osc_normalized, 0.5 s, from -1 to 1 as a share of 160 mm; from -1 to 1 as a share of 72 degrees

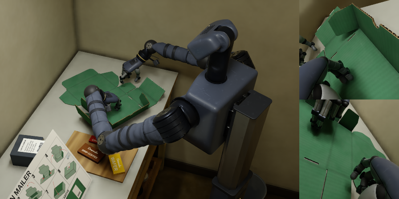R 640 -196 30, 6 13 -99, 38 91 14, 40, tips 16 8 118, 15 84 116, 6 44 74, -10 40 66, -21 39 60. L 566 21 18, 14 -4 -99, 15 99 -2, 60, tips 15 -7 124, 23 -81 125, 7 -84 125, -10 -41 65, -21 -39 58. Base. Camera -499 1075 1486, 45 -58 -68, -76 -64 4

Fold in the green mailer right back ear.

[0.001, -0.004, -0.146, 0.000, 0.000, 0.000, 0.45, 0.000, 0.071, -0.010, 0.002, -0.061, -0.006, 0.000, 0.000, -0.011, 0.000, 0.000, -0.014, 0.002, 0.000, -0.014, 0.000, 0.000, 0.000, 0.000, 0.000, 0.000, -0.19, 0.000, 0.000, 0.000, 0.000, 0.000, 0.000, 0.000, 0.000, 0.000, 0.000, 0.000, 0.000, 0.000, 0.000, 0.000, 0.000, 0.000, 0.000]
